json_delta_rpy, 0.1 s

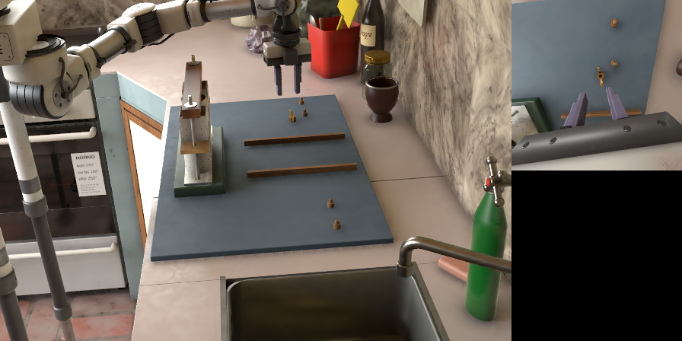R 785 217 106, -1 -1 -100, 99 14 -1, 35. Base. Camera 641 -1421 767, 3 88 -48, 100 -6 -6

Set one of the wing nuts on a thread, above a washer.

{"arm": {"position": {"x": 2.5, "y": 2.4, "z": -8.0}, "rotation": {"roll": 0.2, "pitch": -0.2, "yaw": -0.5}}}
